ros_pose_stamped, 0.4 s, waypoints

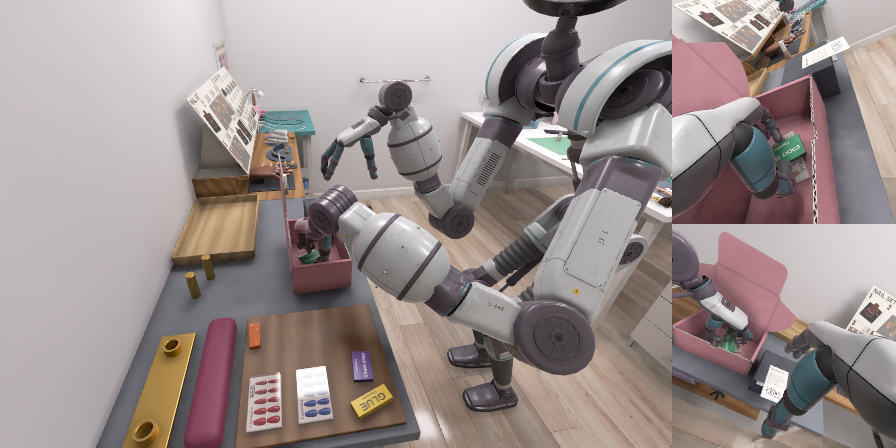R 612 -63 981, 5 11 -99, 99 10 6, 119, tips 21 -14 152, 30 130 154, 6 130 155. L 727 130 819, 2 -3 -100, -57 82 -3, 21, tips 25 -29 133, 26 -86 136, 9 -55 79. Base. Camera 696 833 1375, -4 -84 -54, -100 4 0
right_pose: {position: {x: 0.6124, y: -0.0634, z: 0.9814}, orientation: {x: -0.667, y: -0.742, z: -0.059, w: 0.019}}
right_gripper: {position: 0.1190}
right_thumb: {thumb_x: 0.0213, thumb_y: -0.0136, thumb_z: 0.1519}
right_index: {index_x: 0.0299, index_y: 0.1296, index_z: 0.1536}
right_middle: {middle_x: 0.0058, middle_y: 0.1302, middle_z: 0.1545}
left_pose: {position: {x: 0.7274, y: 0.1299, z: 0.8192}, orientation: {x: -0.298, y: 0.955, z: -0.016, w: 0.005}}
left_gripper: {position: 0.0213}
left_thumb: {thumb_x: 0.0246, thumb_y: -0.0290, thumb_z: 0.1334}
left_index: {index_x: 0.0257, index_y: -0.0859, index_z: 0.1356}
left_middle: {middle_x: 0.0089, middle_y: -0.0554, middle_z: 0.0792}
base: {forward: 0.0000, left: 0.0000, turn_left: 0.000}

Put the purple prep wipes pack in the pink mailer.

right_pose: {position: {x: 0.6122, y: -0.0633, z: 0.9816}, orientation: {x: -0.667, y: -0.742, z: -0.059, w: 0.019}}
right_thumb: {thumb_x: 0.0212, thumb_y: -0.0135, thumb_z: 0.1519}
right_middle: {middle_x: 0.0057, middle_y: 0.1302, middle_z: 0.1545}
left_pose: {position: {x: 0.7265, y: 0.1301, z: 0.8559}, orientation: {x: -0.297, y: 0.955, z: -0.016, w: 0.005}}
left_gripper: {position: 0.0296}
left_thumb: {thumb_x: 0.0246, thumb_y: -0.0240, thumb_z: 0.1334}
left_index: {index_x: 0.0247, index_y: -0.0919, index_z: 0.1351}
left_middle: {middle_x: 0.0089, middle_y: -0.0549, middle_z: 0.0886}
base: {forward: 0.0001, left: -0.0002, turn_left: 0.000}
